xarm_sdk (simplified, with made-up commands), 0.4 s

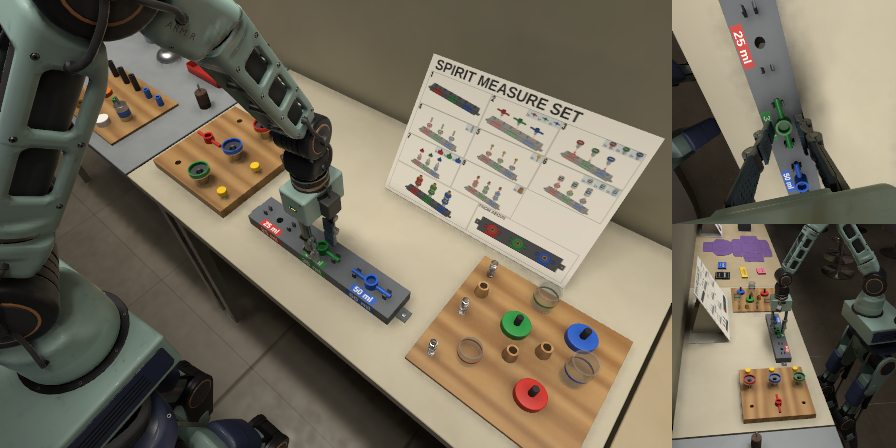R 417 -129 902, 0 -1 -100, 99 -14 1, 37. Base. Camera 49 -462 1587, 49 38 -78, 55 -83 -6
arm.set_servo_cartesian([417.1, -129.3, 901.8, 179.7, 0.5, 81.8])
arm.set_gripper_position(226)
base.move(0.0, 0.0, 0.0)

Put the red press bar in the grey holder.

arm.set_servo_cartesian([417.1, -129.3, 906.5, 179.7, 0.6, 81.8])
